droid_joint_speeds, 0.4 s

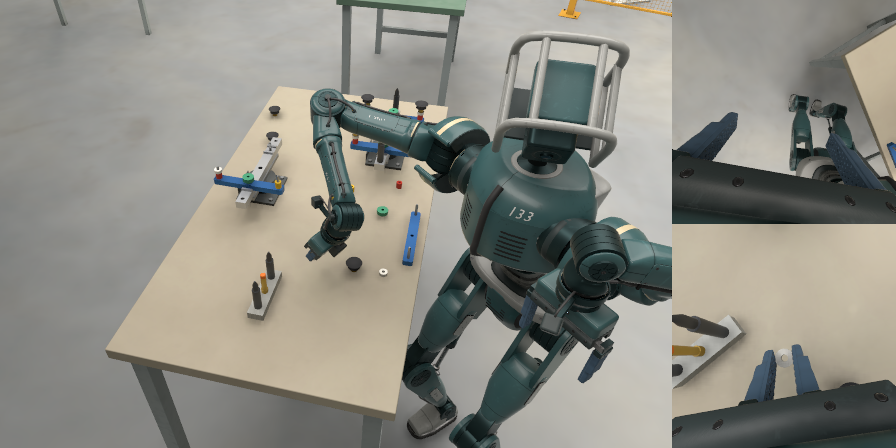R joints 107 55 -124 129 69 -93 -33, 375 -314 74, 15 -47 -87, -96 -29 0, 21. L joints 3 123 30 120 -45 98 -139, 289 300 344, 0 0 -100, 0 -100 0, 110. Torso joints 403. Base. Camera 858 548 1065, -40 -63 -67, -85 53 1

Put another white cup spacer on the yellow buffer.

[0.40, 0.98, -0.05, 0.20, -0.28, -0.10, -1.04, 1.00, 0.00, 0.00, 0.00, 0.00, 0.00, 0.00, 0.00, 0.00, 0.000, 0.000, 0.000, 0.000]
